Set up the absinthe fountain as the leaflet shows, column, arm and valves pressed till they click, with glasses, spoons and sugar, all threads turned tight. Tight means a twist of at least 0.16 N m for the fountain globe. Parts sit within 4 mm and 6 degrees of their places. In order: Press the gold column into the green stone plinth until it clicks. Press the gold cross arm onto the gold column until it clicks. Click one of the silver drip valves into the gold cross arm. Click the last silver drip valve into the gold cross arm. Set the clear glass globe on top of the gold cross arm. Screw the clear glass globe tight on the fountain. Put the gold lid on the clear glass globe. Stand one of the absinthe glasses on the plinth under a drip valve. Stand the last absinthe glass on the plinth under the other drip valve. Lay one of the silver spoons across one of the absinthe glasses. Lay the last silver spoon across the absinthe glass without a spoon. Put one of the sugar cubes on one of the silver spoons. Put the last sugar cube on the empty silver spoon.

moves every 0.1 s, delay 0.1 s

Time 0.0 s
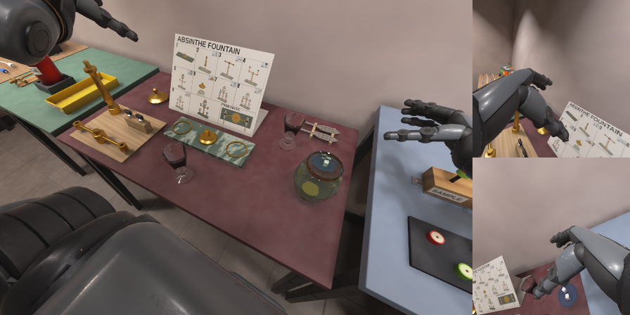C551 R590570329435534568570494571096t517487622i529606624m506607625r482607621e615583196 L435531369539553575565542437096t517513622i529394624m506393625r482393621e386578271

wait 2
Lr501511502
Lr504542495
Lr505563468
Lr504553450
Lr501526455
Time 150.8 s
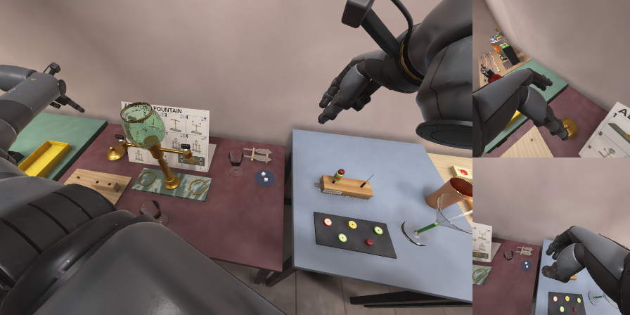C551 R542555321472595513546502589024t517526624i525567625m506567625r487541567e616538241 L337613406520592534586499449096t517511623i529395624m506395624r487460566e390562296

L493500497
L498500499500499500500
hold
hold
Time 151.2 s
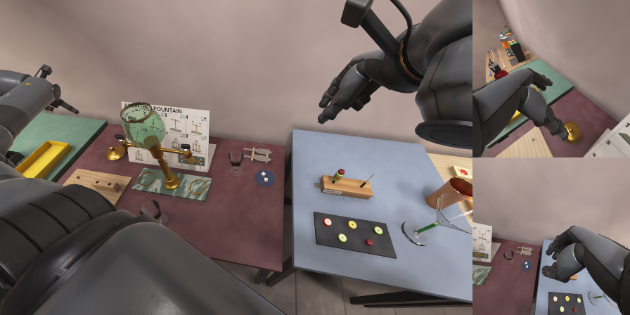C551 R542555321472595513546502589024t517526624i525567625m506567625r487541567e616538241 L333613404519591538589500455096t517511623i529395624m506395624r487460566e389563295

hold
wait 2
L499500500
hold
hold
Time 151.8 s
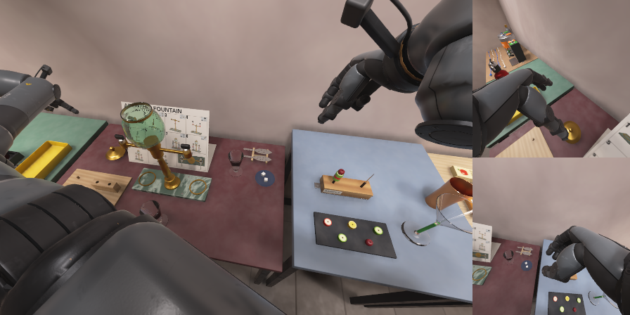C551 R542555321472595513546502589024t517526624i525567625m506567625r487541567e615538241 L333614403519591537589500455096t517511623i529395624m506395624r487460566e389563295

L500499499
hold
hold
R500502500e500502500 L500502500e500501500
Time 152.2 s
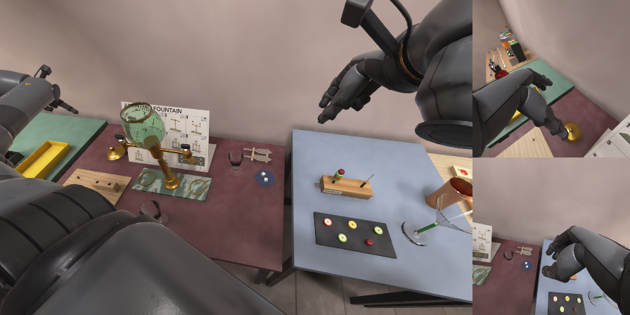C551 R542555321472595513546502589024t517526624i525567625m506567625r487541567e615538241 L333613403519591537589500455096t517511623i529395624m506395624r487460566e389562295

R500506500e500506500 L500506500e500506500
R500511500e500512500 L500511500e500511500
R500516500e500516500 L500516500e500516500
R500520500e500520500 L500520500e500520500
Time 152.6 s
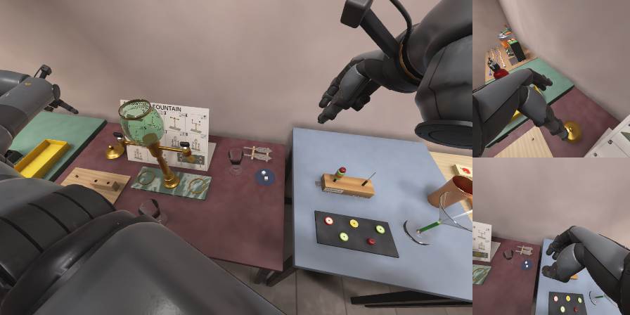C551 R542555321472595513546502589024t517526624i525567625m506567625r487541567e615537241 L333613403519591537589500455096t517511623i529395624m506395624r487460566e389561295

R501524500e501523499 L500524500e500523500
R501527500e501525499 L500528500e501525501
R500525500e501523500 L500525500e501524500
R499521499e500521500 L500521500e500521500
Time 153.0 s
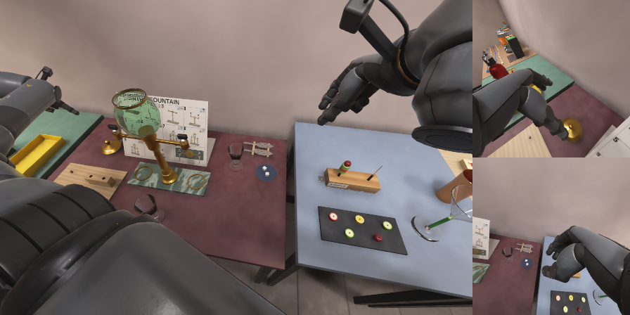C551 R542557321472595513546502589024t517526624i525567625m506567625r487541567e616537241 L333615403519591537589500455096t517511623i529395624m506395624r487460566e389562295

R500520499e500521500 L500519500e500521499
R500520499e500522500 L500520500e500522499
R500523500e500523500 L501523500e500523500
R500524500e500523500 L501524500e500523500
